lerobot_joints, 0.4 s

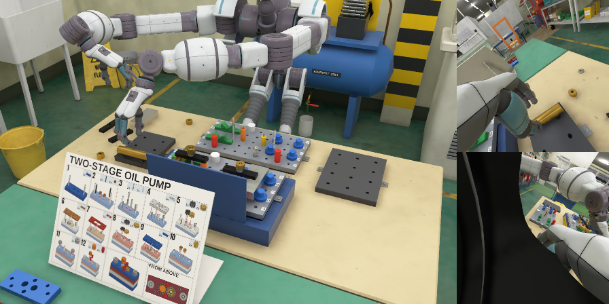R joints 115 69 -63 85 122 -100 -62, 670 -462 155, -15 0 -99, 4 100 0, 74, tips 22 11 154, 34 105 155, 9 105 155. L joints 132 -3 -94 57 68 -68 58, 938 -243 108, 0 1 -100, -99 13 1, 43, tips 21 -26 153, 34 -89 155, 9 -89 155. Torso joints 288. Base. Camera 2013 506 877, -78 -29 -55, -35 94 -1
{"right_j1.pos": 114.7, "right_j2.pos": 68.9, "right_j3.pos": -62.9, "right_j4.pos": 84.7, "right_j5.pos": 122.3, "right_j6.pos": -99.7, "right_j7.pos": -61.7, "right_grip.pos": 62, "right_thumb_x.pos": 21.7, "right_thumb_y.pos": 10.9, "right_thumb_z.pos": 153.5, "right_index_x.pos": 33.6, "right_index_y.pos": 105.1, "right_index_z.pos": 154.6, "right_middle_x.pos": 8.9, "right_middle_y.pos": 105.1, "right_middle_z.pos": 154.5, "left_j1.pos": 132.4, "left_j2.pos": -2.6, "left_j3.pos": -94.2, "left_j4.pos": 56.8, "left_j5.pos": 67.5, "left_j6.pos": -68.3, "left_j7.pos": 57.6, "left_grip.pos": 36, "left_thumb_x.pos": 21.3, "left_thumb_y.pos": -26.3, "left_thumb_z.pos": 153.4, "left_index_x.pos": 34.0, "left_index_y.pos": -89.2, "left_index_z.pos": 154.7, "left_middle_x.pos": 9.3, "left_middle_y.pos": -89.3, "left_middle_z.pos": 154.8, "t1.pos": 288.0, "forward.pos": 0.0, "left.pos": 0.0, "turn_left.pos": 0.0}

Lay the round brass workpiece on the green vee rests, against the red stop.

{"right_j1.pos": 114.7, "right_j2.pos": 68.9, "right_j3.pos": -62.8, "right_j4.pos": 84.7, "right_j5.pos": 122.4, "right_j6.pos": -99.7, "right_j7.pos": -61.7, "right_grip.pos": 62, "right_thumb_x.pos": 21.6, "right_thumb_y.pos": 10.4, "right_thumb_z.pos": 153.5, "right_index_x.pos": 33.6, "right_index_y.pos": 105.6, "right_index_z.pos": 154.6, "right_middle_x.pos": 8.8, "right_middle_y.pos": 105.3, "right_middle_z.pos": 154.5, "left_j1.pos": 129.5, "left_j2.pos": -2.4, "left_j3.pos": -93.6, "left_j4.pos": 57.3, "left_j5.pos": 64.0, "left_j6.pos": -67.0, "left_j7.pos": 58.6, "left_grip.pos": 36, "left_thumb_x.pos": 21.4, "left_thumb_y.pos": -26.4, "left_thumb_z.pos": 153.4, "left_index_x.pos": 34.0, "left_index_y.pos": -89.2, "left_index_z.pos": 154.7, "left_middle_x.pos": 9.4, "left_middle_y.pos": -89.4, "left_middle_z.pos": 154.8, "t1.pos": 287.6, "forward.pos": 0.1, "left.pos": 0.2, "turn_left.pos": 0.0}
